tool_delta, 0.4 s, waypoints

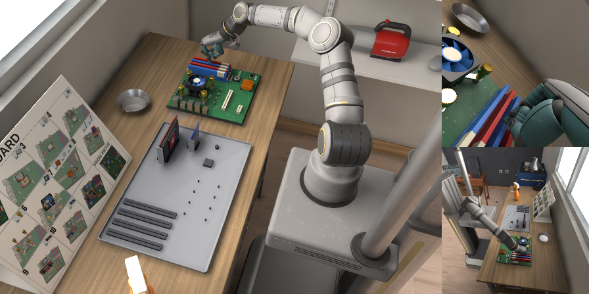R -7 858 1119, 0 100 0, -95 0 30, 0, tips 18 37 67, 14 40 105, 5 37 63. Base. Camera 926, 2 76 65, 100 -3 0

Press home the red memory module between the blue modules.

R510499516500500501500t500500500i500501500m500500500 B500499500
